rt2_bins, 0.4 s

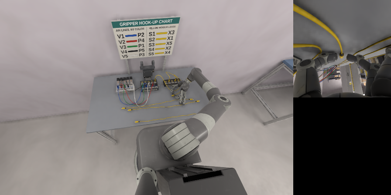R 529 -210 860, -27 63 -73, -96 -25 14, 24, tips 0 -25 157, 30 125 157, 0 23 160, -30 124 158. Base. Camera 7 146 1762, 51 -8 -86, -15 -99 0

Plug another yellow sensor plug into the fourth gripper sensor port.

0 128 128 128 128 128 128 231 128 132 129 128 128 128 128 124 128 128 128 128 128 128 128
